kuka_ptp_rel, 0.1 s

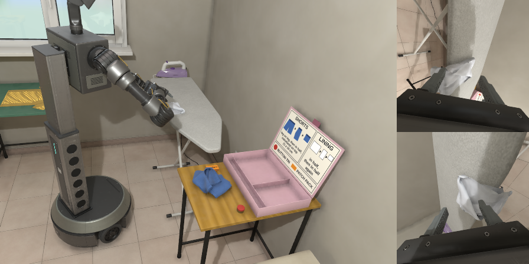R joints 28 46 -53 128 -27 -73 -3, 514 -227 180, 76 7 -64, -64 -8 -77, 71. L joints 46 14 -80 102 -12 -59 -21, 530 -86 157, 64 -48 -60, 48 -36 80, 77. Torso joints 853. Base. Camera -648 -1543 1049, 64 56 -53, 70 -71 9

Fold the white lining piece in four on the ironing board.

R: PTP_REL {A1 2.86, A2 -0.20, A3 -1.18, A4 -0.49, A5 -6.58, A6 1.35, A7 6.54}
R: GRIP(66.2)
L: PTP_REL {A1 0.21, A2 0.63, A3 -0.50, A4 0.45, A5 0.83, A6 0.63, A7 -0.60}
SET_torso({t1 -1.5})
